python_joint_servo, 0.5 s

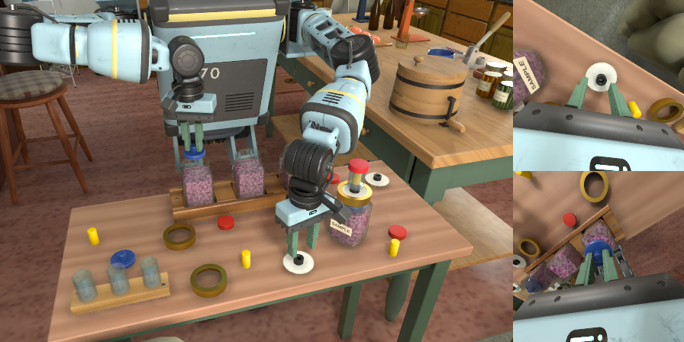R joints 128 36 -103 130 -83 79 -66, 352 -119 183, 0 0 -100, -37 -93 0, 16. L joints 111 5 -114 54 103 -70 63, 607 60 50, 1 0 -100, 27 -96 0, 38. Torso joints 441. Base. Camera 1166 -198 627, -81 23 -54, 27 96 0
right.servo_j([2.231, 0.622, -1.795, 2.265, -1.449, 1.386, -1.155])
right.gripper.move(0.016)
left.servo_j([1.946, 0.086, -1.988, 0.946, 1.804, -1.218, 1.097])
left.gripper.move(0.038)
torso.move(0.441)
base.move(0.000, 0.000, 0.000)

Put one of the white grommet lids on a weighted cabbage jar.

right.servo_j([2.201, 0.620, -1.816, 2.279, -1.501, 1.361, -1.134])
right.gripper.move(0.007)
left.servo_j([1.922, 0.054, -2.022, 0.897, 1.823, -1.186, 1.080])
torso.move(0.440)
